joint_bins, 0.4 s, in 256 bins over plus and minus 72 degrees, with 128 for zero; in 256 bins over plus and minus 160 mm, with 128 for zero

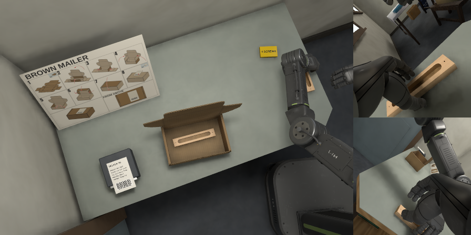R joints 71 12 -106 71 130 -38 -76, 455 103 874, -4 20 -98, -27 94 20, 27, tips 13 20 104, 17 59 105, 4 59 105, -10 59 102, -23 61 92. L joints 36 22 -34 49 77 -67 -84, 545 182 769, 0 -3 -100, -18 98 -3, 50, tips 13 -8 105, 18 -70 105, 3 -70 105, -11 -71 103, -23 -73 92. Torso joints 800. Base. Camera 154 739 2092, 18 -2 -98, -9 -100 1

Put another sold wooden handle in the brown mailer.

128 128 128 128 128 128 128 84 128 128 128 128 128 128 128 128 128 128 128 128 128 128 128 128 128 128 128 128 128 128 76 128 119 128 128 136 128 128 136 128 128 138 128 128 138 128 128 128 128 128
